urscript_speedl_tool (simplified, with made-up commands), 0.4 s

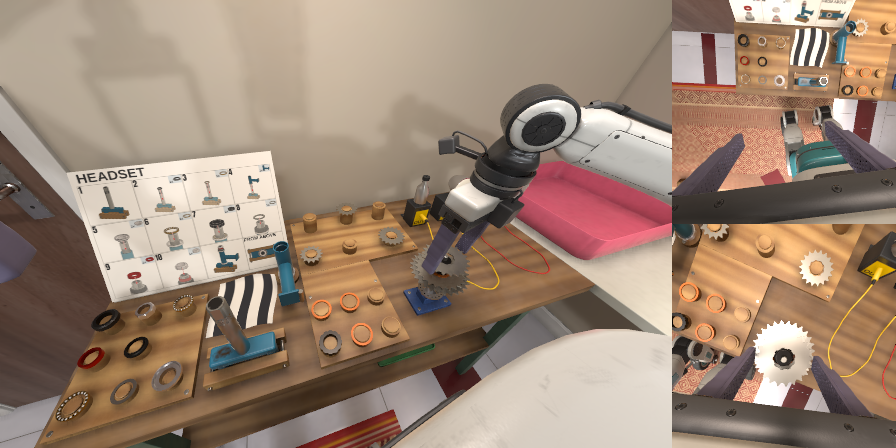R 218 331 302, -5 99 9, 86 -1 52, 89. L -244 90 52, 0 100 0, 89 0 46, 128. Base. Camera 474, 0 64 77, 100 0 0

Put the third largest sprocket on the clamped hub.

right: speedl(in_tool([-0.004, 0.000, 0.042, 0.00, 0.00, 0.00]), a=5)
right: rq_move(94)
left: speedl(in_tool([0.000, 0.000, 0.000, 0.00, 0.00, 0.00]), a=5)
left: rq_move(0)
set_base([0.000, 0.000, 0.000])
